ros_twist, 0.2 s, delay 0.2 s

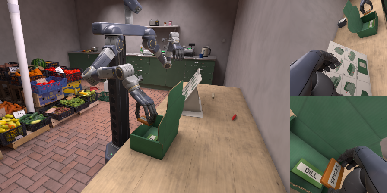R 544 -469 151, 1 -12 -99, 99 14 0, 62, tips 14 12 124, 21 92 126, 4 87 125, -12 85 122, -28 87 110. L 356 205 342, 13 -13 -98, -69 69 -19, 75, tips 15 -2 125, 21 -91 126, 4 -91 125, -12 -92 122, -27 -93 108. Base. Camera 943 -1003 503, -56 75 -34, 80 60 1

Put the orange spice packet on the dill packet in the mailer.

right_twist: {linear: {x: 0.077, y: 0.049, z: -0.113}, angular: {x: -0.01, y: -0.01, z: 0.07}}
right_gripper: {position: 0.047}
right_thumb: {thumb_x: 0.000, thumb_y: 0.000, thumb_z: 0.000}
right_index: {index_x: 0.000, index_y: 0.000, index_z: 0.000}
right_middle: {middle_x: 0.000, middle_y: 0.000, middle_z: 0.000}
right_ring: {ring_x: 0.000, ring_y: 0.000, ring_z: 0.000}
right_little: {little_x: 0.000, little_y: 0.000, little_z: 0.000}
left_twist: {linear: {x: 0.000, y: 0.000, z: 0.000}, angular: {x: 0.00, y: 0.00, z: 0.00}}
left_gripper: {position: 0.075}
left_thumb: {thumb_x: 0.000, thumb_y: 0.000, thumb_z: 0.000}
left_index: {index_x: 0.000, index_y: 0.000, index_z: 0.000}
left_middle: {middle_x: 0.000, middle_y: 0.000, middle_z: 0.000}
left_ring: {ring_x: 0.000, ring_y: 0.000, ring_z: 0.000}
left_little: {little_x: 0.000, little_y: 0.000, little_z: 0.000}
cmd_vel: {linear: {x: 0.000, y: 0.000}, angular: {z: 0.00}}
